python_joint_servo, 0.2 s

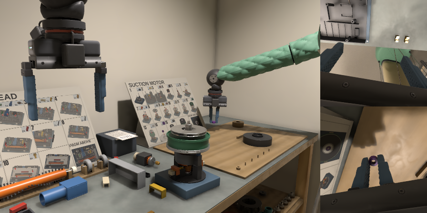R joints 58 48 -80 73 73 -70 71, 847 -447 889, 0 0 -100, -70 -71 0, 17. L joints 50 86 -72 138 71 -77 54, 456 406 1107, 0 0 -100, 0 -100 0, 110. Torso joints 930. Base. Camera -29 580 1204, 77 -61 -18, -62 -79 1
right.servo_j([1.012, 0.840, -1.396, 1.278, 1.277, -1.224, 1.233])
right.gripper.move(0.017)
left.servo_j([0.869, 1.495, -1.263, 2.414, 1.233, -1.349, 0.950])
left.gripper.move(0.110)
torso.move(0.930)
base.move(0.000, 0.000, 0.000)

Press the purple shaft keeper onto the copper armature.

right.servo_j([1.008, 0.866, -1.393, 1.423, 1.240, -1.262, 1.351])
right.gripper.move(0.000)
left.servo_j([0.869, 1.494, -1.263, 2.414, 1.234, -1.349, 0.949])
